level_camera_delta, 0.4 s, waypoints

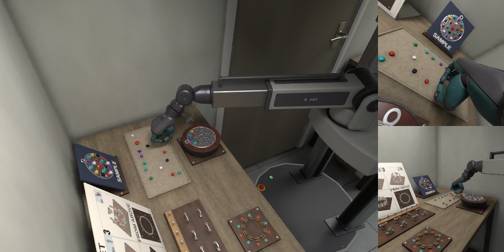R -110 787 721, 1 100 1, -92 2 -38, 0, tips 18 37 104, 19 57 104, 7 33 76, -8 29 69, -17 30 61. Base. Camera 828, 0 69 72, 100 0 0

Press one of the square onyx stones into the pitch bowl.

R581460529501501496500t500503498i500496498m500500501r500500499l501500501 B500500500
